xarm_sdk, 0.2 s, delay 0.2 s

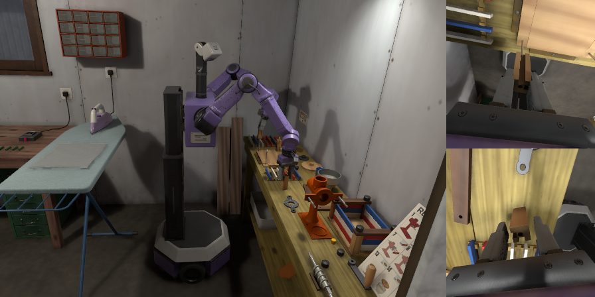R 473 -371 71, 0 0 -100, -96 -27 0, 44. L 438 108 179, -22 0 -98, 0 -100 0, 26. Base. Camera 10 -1675 760, 10 92 -38, 100 -9 4
right.set_servo_cartesian([473.3, -370.6, 70.6, 179.9, 0.1, -74.5])
right.set_gripper_position(396)
left.set_servo_cartesian([438.3, 107.9, 178.6, 179.8, 12.8, -0.2])
left.set_gripper_position(232)
base.move(0.0, 0.0, 0.0)

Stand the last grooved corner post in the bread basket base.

right.set_servo_cartesian([473.4, -370.6, 70.3, 179.9, 0.1, -74.5])
right.set_gripper_position(0)
left.set_servo_cartesian([438.3, 107.9, 178.5, 179.8, 12.8, -0.2])
left.set_gripper_position(1)
